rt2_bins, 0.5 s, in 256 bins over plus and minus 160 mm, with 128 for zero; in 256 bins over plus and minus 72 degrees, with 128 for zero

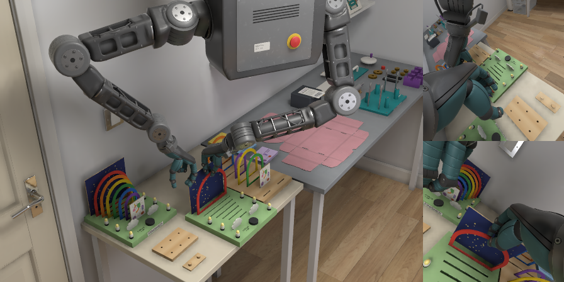R 93 142 168, 10 6 -99, 85 52 11, 0, tips 15 41 124, 24 54 125, 5 53 125, -10 43 55. L -3 285 222, -13 21 -97, -20 95 24, 40, tips 15 -19 124, 24 -74 125, 6 -74 125, -10 -40 66. Base. Camera -1431 738 1244, 80 -32 -50, -38 -92 -3

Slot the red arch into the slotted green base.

0 131 124 122 129 129 128 255 128 128 128 128 127 127 128 128 128 128 128 128 128 128 128 128 128 128 149 128 128 128 128 128 128 128 128 128 128 128 128 128 128 128
